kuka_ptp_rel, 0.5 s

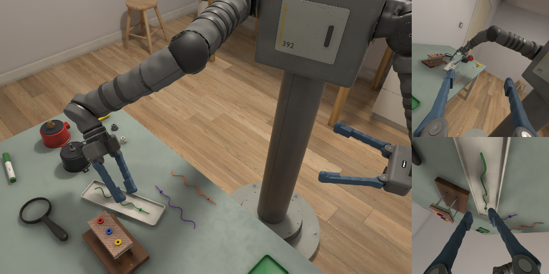R joints 90 -10 122 75 77 112 146, 633 -287 59, 27 65 -71, -89 -12 -44, 40. L joints 7 29 12 117 -97 105 -73, 407 172 258, 5 -100 -7, -97 -7 25, 124. Camera 987 177 789, -62 -36 -69, -50 87 0

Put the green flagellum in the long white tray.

R: PTP_REL {A1 6.92, A2 2.51, A3 -1.03, A4 3.57, A5 -10.01, A6 5.78, A7 -4.09}
R: GRIP(59.5)
